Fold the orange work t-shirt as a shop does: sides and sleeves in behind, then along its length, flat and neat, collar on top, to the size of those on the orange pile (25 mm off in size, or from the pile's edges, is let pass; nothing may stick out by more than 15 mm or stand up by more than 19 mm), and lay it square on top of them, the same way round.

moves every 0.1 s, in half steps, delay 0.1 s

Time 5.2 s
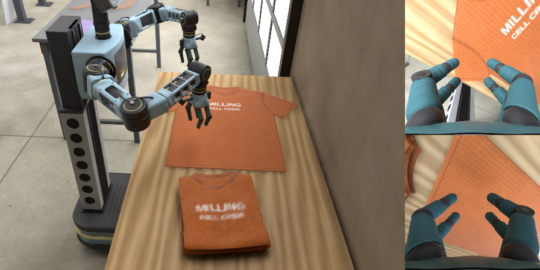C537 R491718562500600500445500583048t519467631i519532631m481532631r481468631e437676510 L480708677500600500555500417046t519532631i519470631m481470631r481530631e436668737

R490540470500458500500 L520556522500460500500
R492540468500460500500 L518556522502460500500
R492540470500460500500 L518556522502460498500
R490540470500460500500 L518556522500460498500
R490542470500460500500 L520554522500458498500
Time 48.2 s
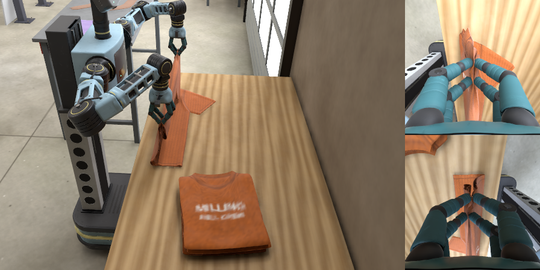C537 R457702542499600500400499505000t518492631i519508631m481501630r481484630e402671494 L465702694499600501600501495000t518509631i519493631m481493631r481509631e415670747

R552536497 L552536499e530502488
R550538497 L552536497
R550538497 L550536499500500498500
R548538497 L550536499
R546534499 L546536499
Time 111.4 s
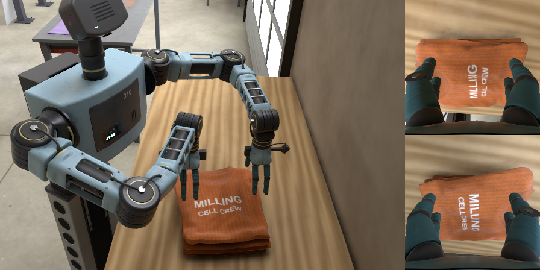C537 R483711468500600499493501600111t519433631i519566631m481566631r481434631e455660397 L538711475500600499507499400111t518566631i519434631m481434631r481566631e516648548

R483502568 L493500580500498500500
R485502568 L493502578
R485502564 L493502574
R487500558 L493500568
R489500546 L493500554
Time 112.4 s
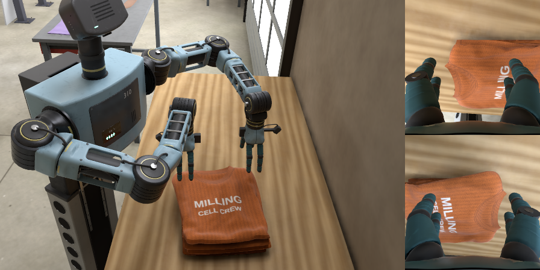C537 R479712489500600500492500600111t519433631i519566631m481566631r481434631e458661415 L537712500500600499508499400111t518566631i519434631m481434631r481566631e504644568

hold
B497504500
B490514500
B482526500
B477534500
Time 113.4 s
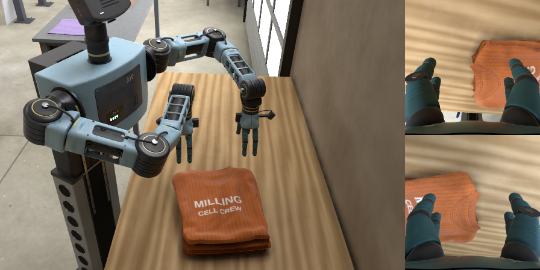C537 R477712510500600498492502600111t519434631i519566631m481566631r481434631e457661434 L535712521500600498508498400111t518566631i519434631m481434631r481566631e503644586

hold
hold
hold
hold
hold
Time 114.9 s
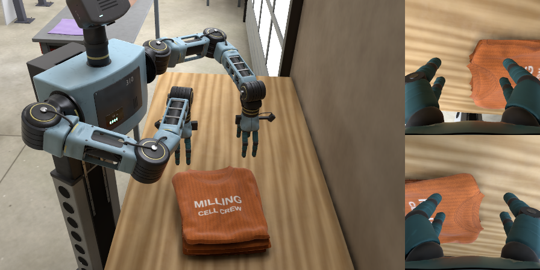C537 R476712506500600500492500600095t519445631i519556631m481556631r481444631e457661432 L535712518500600499508499400094t518555631i519444631m481444631r481556631e502644586

R454516473t500511500i500489500m500489500r500511500 L476520504t500488500i500511500m500511500r500489500
R452522471t500511500i500489500m500489500r500511500 L476522504t500488500i500511500m500511500r500489500
R452524469t500511500i500489500m500489500r500511500 L476524504t500488500i500511500m500511500r500489500
R456528471t500511500i500489500m500489500r500511500e482528470 L476524506t500495500i500511500m500511500r500489500
R458530473t500505500i500495500m500491500r500510500e476538474 L476526506t500495500i500509500m500509500r500495500
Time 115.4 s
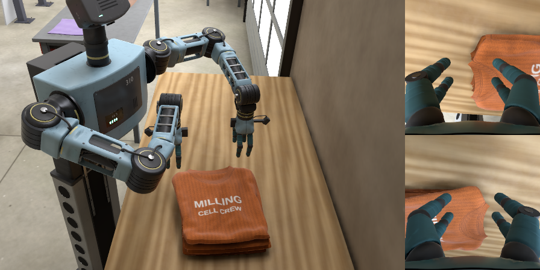C537 R467716501501600500492500600064t519461631i519541631m481541631r481458631e455664425 L531717519500600499508499400063t518538631i519459631m481459631r481541631e501644588

R464530476t500504500i500495500m500495500r500505500e474542478 L478526506t500497500i500505500m500505500r500495500
R470532478t500503499i500496499m500496499r500504499e476536480 L478526504i500504499m500504499r500495499
R476534480t500512498i500483497m500485497r500515497 L480528504t500487497i500518496m500518496r500480496
R482536482t500504499i500494499m500494499r500506499 L480528504t500495499i500507499m500507499r500493499
R488538484t500498500i500501500m500501500r500499500 L482528504t500502500i500498500m500498500r500502500
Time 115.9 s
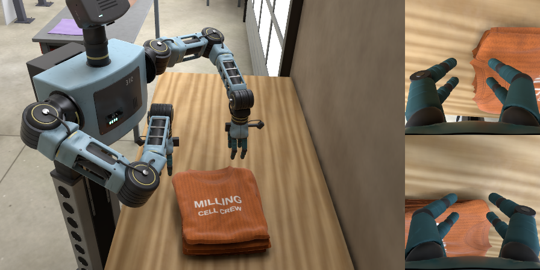C537 R461723496500600500492500600045t519470631i519531631m481531631r481469631e450671420 L526723521500600499508499400044t518530631i519470631m481470631r481530631e500645589

R490540486t500494501 L484528504
R492544486i500505501 L484530504t500505501i500493501m500493501
R492546488 L486530504
R494550488 L486530504
R494550490 L488530504
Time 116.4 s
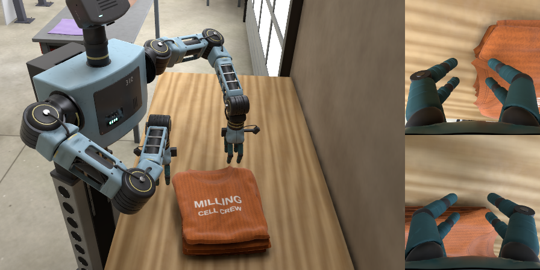C537 R459731493500600499492501600047t519468631i519532631m481531631r481469631e447674418 L524729521500600499508499400047t518532631i519468631m481469631r481532631e500647589

R494548492502500500500 L490526504
R496542494 L490524502
R496534496 L492518502
R498524498 L494512500
R498514498 L496506500
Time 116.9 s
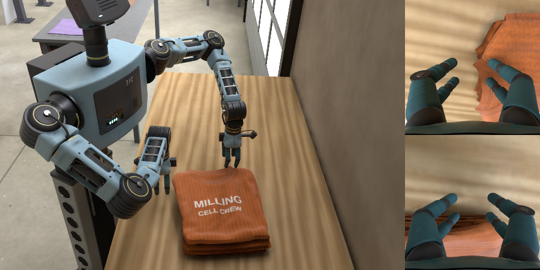C537 R458741491500600500492500600047t519468631i519532631m481531631r481469631e445677417 L522735522500600499508500400048t518532631i519468631m481468631r481532631e500648588

hold
hold
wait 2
L498502500
R500500500 L498506500
R502500500 L498508500
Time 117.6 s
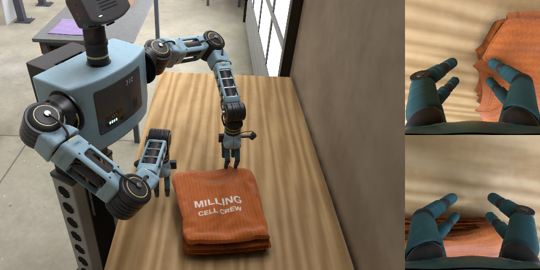C537 R459743491500600500492500600047t519468631i519532631m481531631r481469631e444678417 L522736522500600499508499400048t518532631i519468631m481468631r481532631e500648588

R504500500 L496508498
R504498500 L496506498
R504498500 L496506498
L498506500
R502500500 L498508500
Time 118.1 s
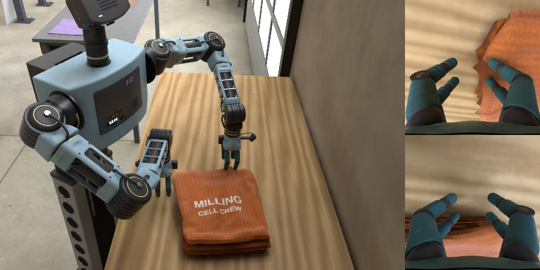C537 R460743491500600500492500600047t519468631i519532631m481531631r481469631e445678417 L522738522500600499508499400048t518532631i519468631m481468631r481532631e500649588

L498508500
L498508500
L498508500
L498508500
L498498500
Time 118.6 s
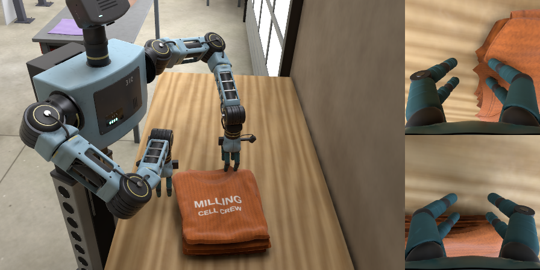C537 R460743491500600500492500600047t519468631i519532631m481531631r481469631e445677417 L522739522500600499508499400048t518532631i519468631m481468631r481532631e501650587

hold
L498498500
hold
hold
hold
hold
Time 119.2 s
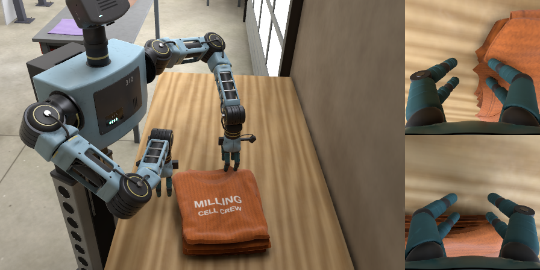C537 R460743491500600500492500600047t519468631i519532631m481531631r481469631e445677417 L522739522500600499508499400048t518532631i519468631m481468631r481532631e500650587

hold
Lt501500500
hold
hold
L498502500
hold
L498500500
hold
Lt500500501
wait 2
Lt499499500
R500500500 L500502500
R502500500 L502502500
R504498500 L504500500502500500500
R506498500 L504500500
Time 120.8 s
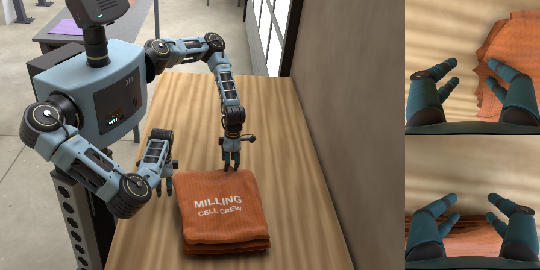C537 R460743491500600500492500600047t519468631i519532631m481531631r481469631e445677417 L522739522500600499508499400047t518532631i519468631m481468631r481532631e500650587

R506498500 L506500500
R506500500 L506500500t501500500
R504500500 L506500500
R506500500 L506500500
L506500500
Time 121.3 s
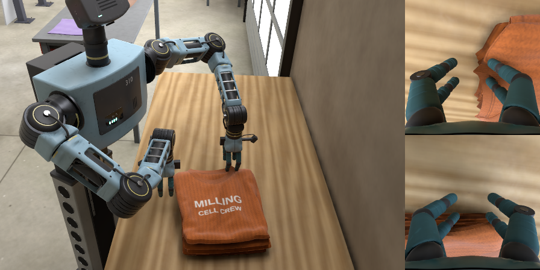C537 R462743492500600500492500600047t519468631i519532631m481531631r481469631e445677418 L523739522500600500507500400047t518532631i519468631m481468631r481532631e501650587

R504500500 L506500500
R502500500
L502500498
R500498500
hold
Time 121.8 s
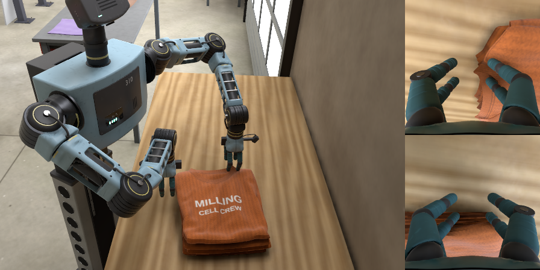C537 R463743492500600500492500600047t519468631i519532631m481532631r481469631e445677418 L524739522500600500507500400047t518532631i519468631m481468631r481532631e501650587

hold
Lt501501499
R498500498
L500500500t501501500
R500500498 L502500500
R502500500
R504500500 L504500498
R506498500 L506500498
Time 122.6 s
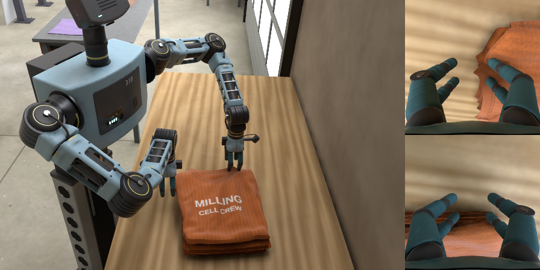C537 R464743492500600500492500600047t519468631i519532631m481532631r481469631e445677418 L525739523500600500508500400048t519532631i519468631m481468631r481532631e501650587

R506498500 L506500500t500501500
R506500500 L506500500
R506500500 L506500500
R504500500 L506500500t499500501
R504498500 L506500500
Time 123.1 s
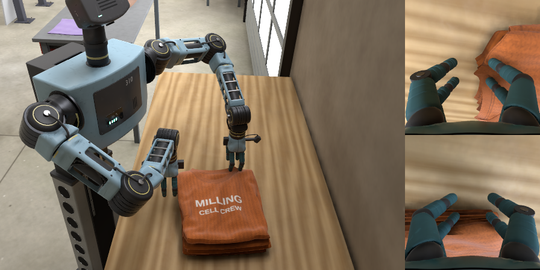C537 R465743492500600500492500600047t519468631i519532631m481532631r481469631e446677419 L526739523500600500507500400048t519532631i519468631m481468631r481532631e501650586

R504500500 L504500500
R504500500 L504500500
hold
hold
Lt501500500
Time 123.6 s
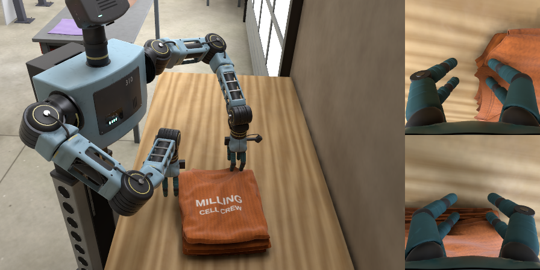C537 R466743492500600500492500600047t519468631i519532631m481532631r481469631e446677419 L528739523500600500507500400048t518532631i519468631m481468631r481532631e502650586

hold
Rm500500501
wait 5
L498496500t501500499
L498492500
Rm500501499 L498486500
L498480500
L498472498t499500500
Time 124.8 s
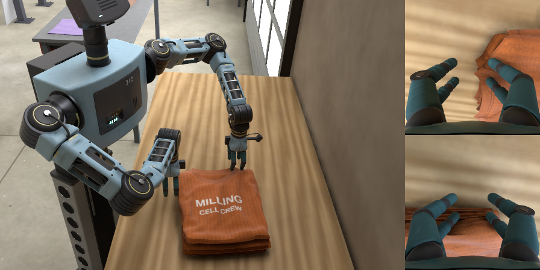C537 R466743492500600500492500600047t519468631i519532631m481532631r481469631e446677419 L528738523500600500508500400048t519532630i519468631m481468631r481532631e501650586

L498468498
R490498498 L500466496
R482496498 L504466494
R476490498 L508466492
R476480498m500499500 L510466488
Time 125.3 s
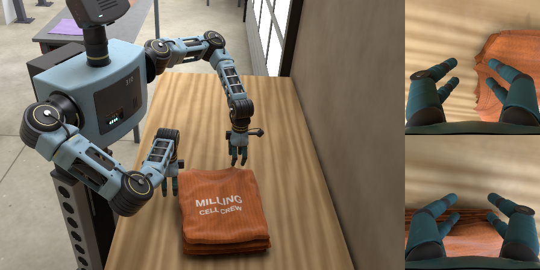C537 R465743492500600500492500600047t519468631i519532631m481533631r481469631e446677419 L528732522500600500508500400048t518532630i519468631m481468631r481532631e501648587

R482466500 L512468486
R488452502 L514468484
R492444504 L514470482
R496442504 L514470482
R500444504 L512472480502500498500
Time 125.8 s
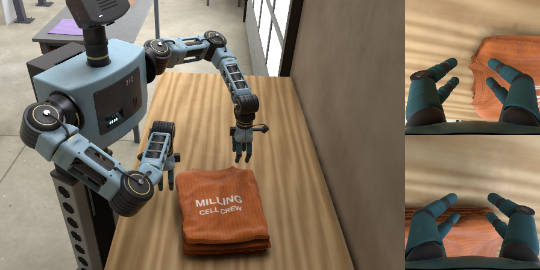C537 R462734492500600500492500600047t519468631i519532631m481532631r481469631e446675417 L532725519500600500508500400048t518532630i519468631m481468631r481532631e502647586

R504448506 L512474478
R512452510 L512476478
R520456514 L512476476
R528458518 L512478474
R534460520 L510480472
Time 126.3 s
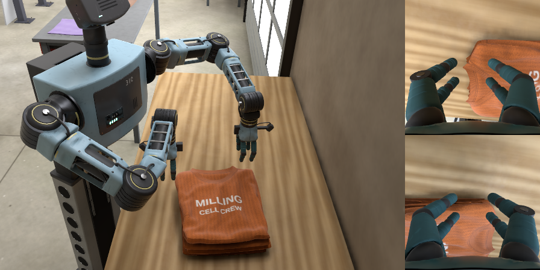C537 R465724494500600500492500600047t519468631i519532631m481532631r481469631e449672419 L535720515500600501508501400048t518532630i519468631m481468631r481532631e505648583

R538464522 L508484474
R538468520 L506486476
R534476518 L506488480
R526482514 L504490486
hold
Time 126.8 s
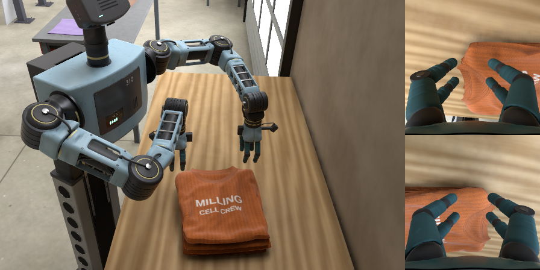C537 R473717498499600500492500600047t519468631i519532631m481532631r481469631e453668424 L537717510500600501508501400048t518532630i519468631m481468631r481532631e508648579

R506494504
L498498498
hold
hold
R502502494 L494500492
R508506490 L492504484
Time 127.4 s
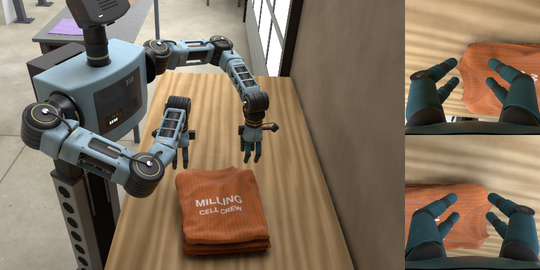C537 R474717499500600500492500600047t519468631i519532631m481532631r481469631e453667426 L537717509500600501508501400048t518532630i519468631m481468631r481532631e508648578

R516510482 L488508474
R522514478 L486514466
R526520474 L484518460500498500500
R528524474 L485522458
R526526474 L484526460
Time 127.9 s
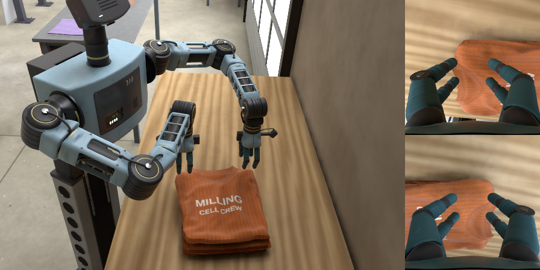C537 R479719495500600500492500600047t519468631i519532631m481532631r481469631e453667424 L535720503500600501508501400048t518532630i519468631m481468631r481532631e510650574

R524528476 L484528462e514514466
R520530478 L486530468e512510470
R518532480 L488532470
R514534482 L490534474
R512536484 L490536476
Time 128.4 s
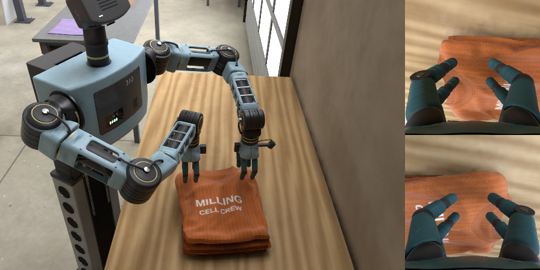C537 R484726491500600500492500600047t519468631i519532631m481532631r481469631e452668422 L533726496500600501509501400048t518532630i519468631m481468631r481532631e513653568

R510538488 L492538480
R508538490 L494538484
R504532492 L494532490
R500524494 L494526494
R498514496 L496514496
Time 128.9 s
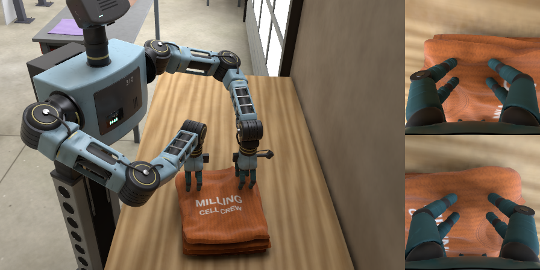C537 R486734489500600500492500600047t519468631i519532631m481532631r481469631e451671422 L532734493500600501509501400048t518532630i519468631m481468631r481532631e514657563

hold
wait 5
R498500500 L498500498
hold
R498502500 L496502500
L496502500
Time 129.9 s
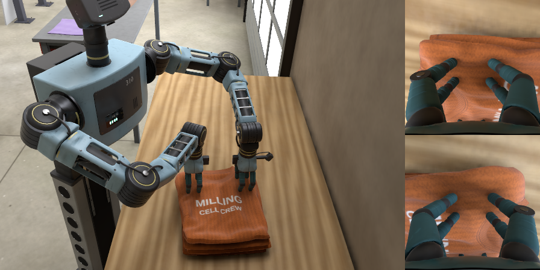C537 R486735489500600500492500600047t519468631i519532631m481532631r481469631e450671421 L532735492500600501508501400048t518532630i519468631m481468631r481532631e514658562

hold
hold
R496502498 L498500500
L498502500
hold
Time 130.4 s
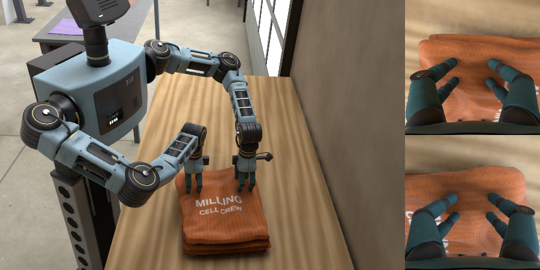C537 R486736488500600500492500600047t519468631i519532631m481532631r481469631e450671421 L532736492500600501508501400048t518532630i519468631m481468631r481532631e514658562

R498500500
R498500500
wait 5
R498502500 L498502500
R498506500 L498504500
R498510500 L498508498
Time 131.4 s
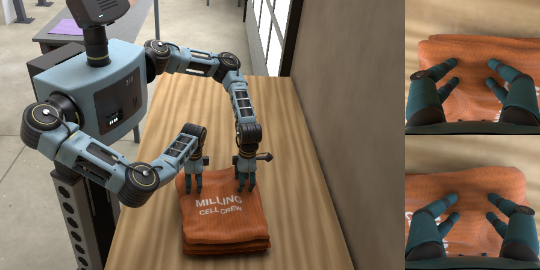C537 R486736488500600500492500600047t519468631i519532631m481532631r481469631e450672422 L532736492500600501508501400048t518532630i519468631m481468631r481532631e514658562

R498510498 L496510498t500500501
R498510498 L496506500
R498510498 L498502500r500500501
L498500500
R498504500
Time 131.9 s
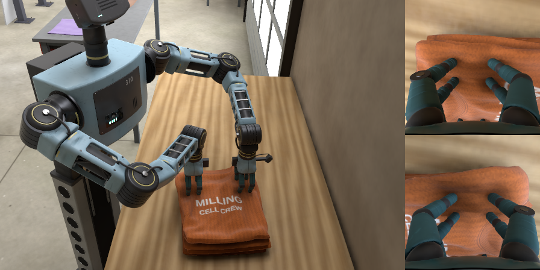C537 R486738488500600500492500600047t519468631i519532631m481532631r481469631e450672422 L532737492500600501508501400047t518532631i519468631m481468631r481532631e514658562

R498502500m500500501r500499501
Lt501500500
R498500498
hold
R498502498r500499500 L498500500
hold
Lt500501500
Rm500501500
Lt499501500
Lr500501500
hold
Rm500501499 Li500501501
Rr500498500
hold
Rt500499501
Ri500501500
Lt500500499i500500499
R500500500 L494502500
R502502500m500500501 L492502498
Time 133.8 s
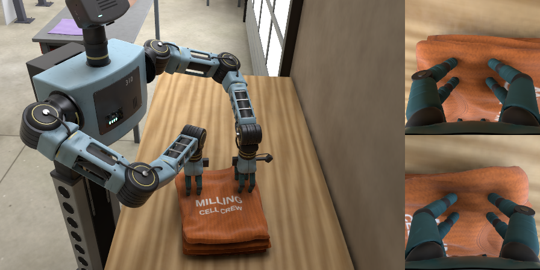C537 R486738489500600500492500600048t519468632i519532631m481532630r481468631e450672422 L532737492500600501508501400047t518532631i519469632m481468631r481532631e514658562

R504502500t500499500r500499500 L492500498m500500501
R504502498 L490500500i500499500
R504500498t500500499 L490500500
R504500498 L490502500t501500501
R504502500 L490502498
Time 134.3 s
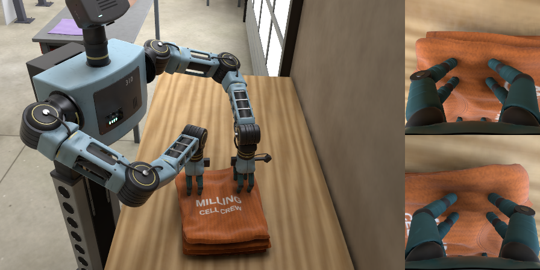C537 R487737489500600500492500600048t519468631i519532631m481532631r481467631e450672422 L531737492501600501509501400048t518532630i519468631m481468632r481532631e514659562

R504502500m500499500 L490502500t501499501m500499500
R504502500r500501500 L490502500r500500499
R504500500i500500501 L490502500m500499499
hold
L494500500t499500500
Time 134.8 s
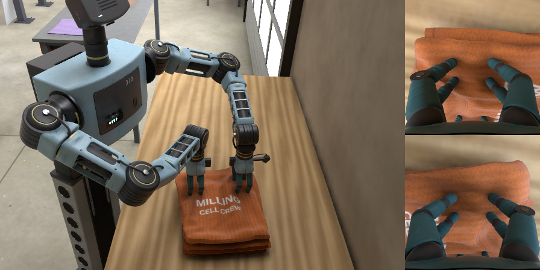C537 R488738489500600500492500600048t519468631i519532631m481532631r481467631e450672423 L530737492501600501509500400047t519531631i519468631m481468631r481532630e514659563

Lr500501501
hold
Rt499500501
hold
Ri500500499
Rr500501500 Lt500501499
hold
Lm500500501
Rt501500500
Rm500500499
Rr500502500 Lt500500501r500500501
Rt500500499
hold
Lm500500499
Li500499501
R496502498 L500502500
Ri500500501m500500501 L502500500r500500499
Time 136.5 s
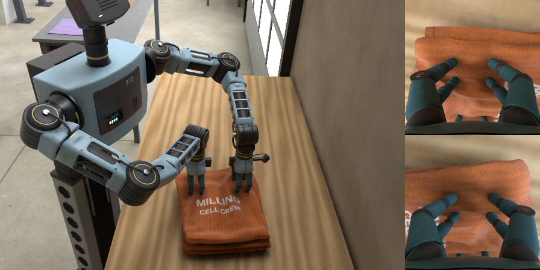C537 R488737489500600500492500600048t519468631i519532631m481532630r481468631e450672423 L530737492500600501509501400048t519532631i519468631m481468631r481532632e514659563

R494502498 L504500500
R492500498t500500501r500501500 L506500500
R492502498 L508500500
R490502498 L510500500
L510500500i500500499
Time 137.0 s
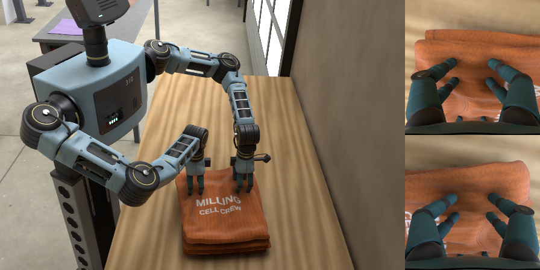C537 R488737489500600500492500600048t519468631i519532632m481532631r481469631e450672423 L531737492500600501508501400048t518532631i519468632m481468631r481532631e514659562

R490502498 L508500500
L506500500
Lm500499501
R494502500i500500499r500499500
hold
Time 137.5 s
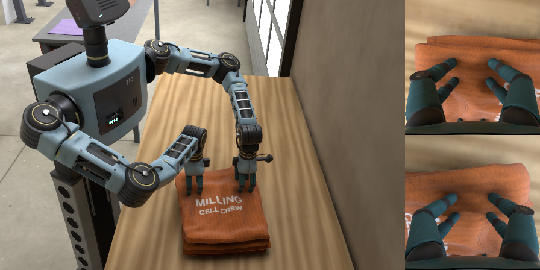C537 R487738489500600500492500600047t519468631i519532631m481532631r481469631e450672422 L533737492500600501508501400048t518532631i519468631m481468631r481532631e514659562

hold
Lt500500499i500501500
Lr500500501
hold
R496500498
R496496498i500500501 L498494500
R496488498 L498488500t500500501
R496478498t500500499 L498478500
R494470500 L498472498
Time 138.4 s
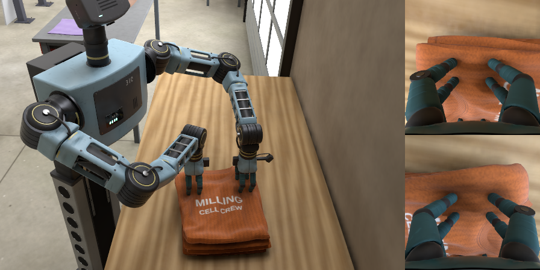C537 R487737488500600500492500600047t519468631i519532631m481532631r481468631e450672422 L533737492500600501508501400047t518532630i519468631m481468631r481532632e514658562

R490468500 L500468500m500500499
R484470500 L504470500
R474476502t500500501 L516474504
R464480504 L530478508r500500499
R452484507 L542484513
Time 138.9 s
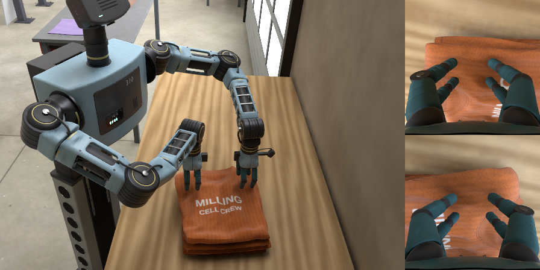C537 R485731489500600500492500600047t519468631i519532631m481532631r481468631e450670420 L534731492501600501508501400047t518532631i519468631m481468631r481532632e514656563

R444488509 L548486515
R442492509 L550492515500502500500
R446496509 L546496515
R460498508 L532498510
hold
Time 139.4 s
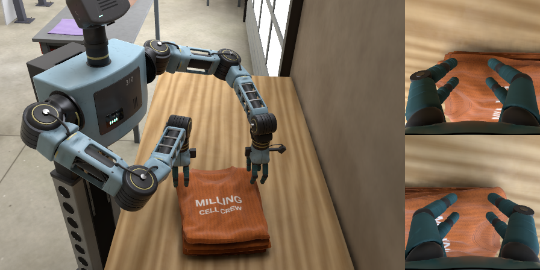C537 R474729490500600500492500600047t519468631i519532631m481532631r481468631e449671418 L544729495500600501508501400047t518532631i519468631m481468631r481532631e514655563

hold
hold
hold
R494500500 L502500500
R488500502 L506500502
R480502502 L514502504
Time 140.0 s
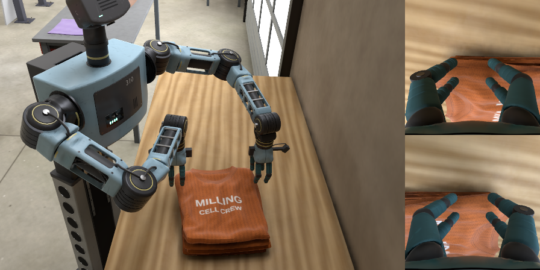C537 R472729491500600500492500600047t519468631i519532631m481532631r481468631e449672418 L546729496500600501508501400047t518532631i519468631m481468631r481532631e514655563

R474506504 L518504504
R468508504 L524508506
R466510506 L526512506
R466514506 L526514508
R470516506 L522516508
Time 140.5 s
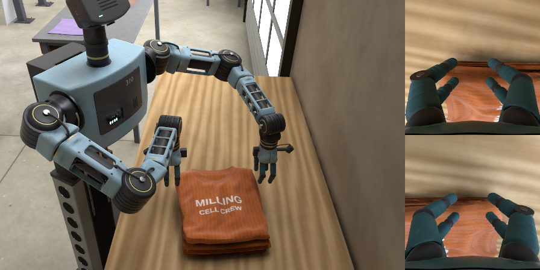C537 R467730492500600500492500600047t519468631i519532631m481532631r481468631e448673418 L551730497500600501508501400047t518532631i519468631m481468631r481532631e515655562

R474518506 L518516506
R478520506 L512518504
R482522504 L506520504
R488524504 L502524504
R492528504 L500526502
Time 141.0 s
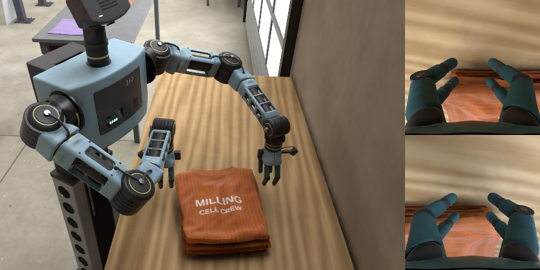C537 R462734493500600500492500600047t519468631i519532631m481532631r481468631e447676418 L555734499500600501508501400047t518532631i519468631m481468631r481532631e515657560

R492530504 L500530502
R494532504 L500530502
R496532504 L498530502498500500500
R504528502 L492526500
R510524502 L484520500
